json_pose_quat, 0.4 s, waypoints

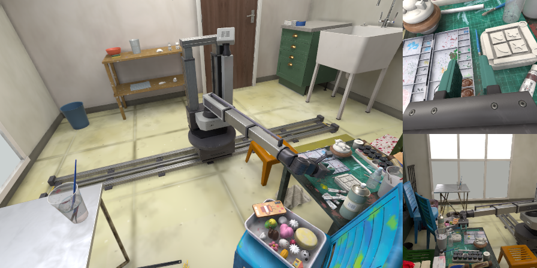R 902 322 56, 6 92 -39, 100 -7 0, 30. Base. Camera 1428 -419 797, -81 18 -56, 27 96 -8
{"arm": {"position": [0.902, 0.322, 0.056], "rotation": [0.379, -0.608, -0.568, -0.404], "gripper": 0.030}, "base": [0.000, 0.000, 0.000]}

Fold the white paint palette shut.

{"arm": {"position": [0.902, 0.328, 0.029], "rotation": [0.330, -0.638, -0.599, -0.354], "gripper": 0.012}}
